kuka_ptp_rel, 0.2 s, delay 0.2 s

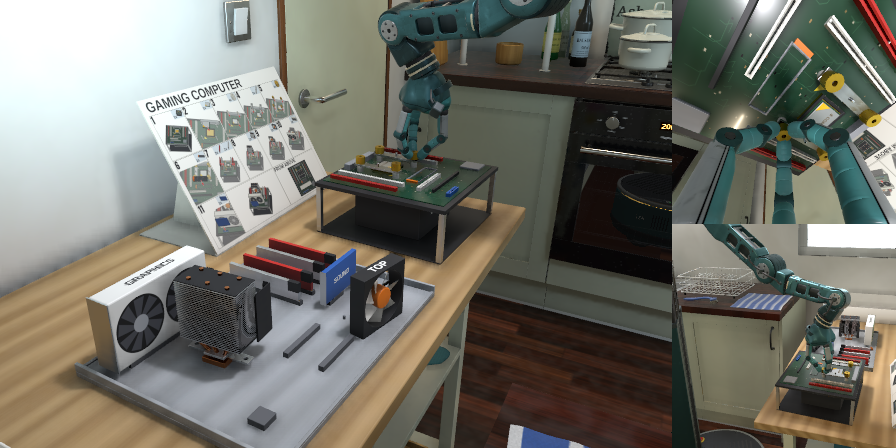R joints 44 47 35 -14 -110 -19, 421 -371 142, 11 -13 -99, 90 -41 15, 12, tips 0 -14 152, 12 7 152, -13 7 152. Torso joints 824. Base. Camera 583 759 488, 0 -91 -41, -100 1 0

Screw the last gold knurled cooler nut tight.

PTP_REL {A1 3.01, A2 -1.42, A3 2.56, A4 14.11, A5 1.42, A6 20.68}
GRIP(0.0)
SET_middle({middle_x 1.0, middle_y 0.0, middle_z -0.9})
